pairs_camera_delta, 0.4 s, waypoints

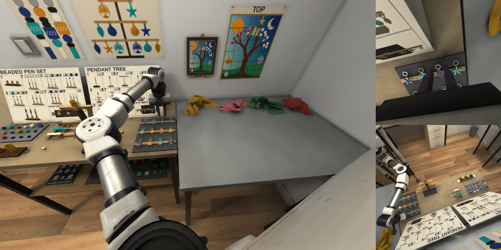R -150 -66 735, 0 76 65, 100 -5 7, 26. Base. Camera 483, 0 -75 -66

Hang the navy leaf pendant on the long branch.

position x=-2 y=+26 z=+18 rotation rx=+0.5 ry=-0.4 rz=-0.3 | base forward=+0 left=+0 turn_left=+0.0
